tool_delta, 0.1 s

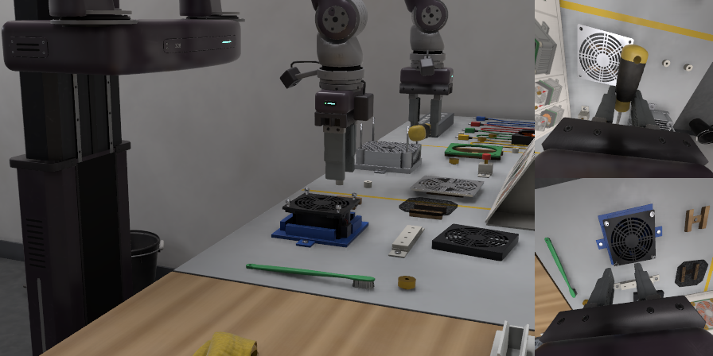R 111 228 1029, 2 100 6, 41 -7 91, 38. L 314 226 1374, 1 100 0, -92 0 40, 29. Base. Camera 1163, 0 23 97, 100 0 0

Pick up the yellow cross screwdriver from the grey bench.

R512510484482500500524 L551516501500500500471 B500500500
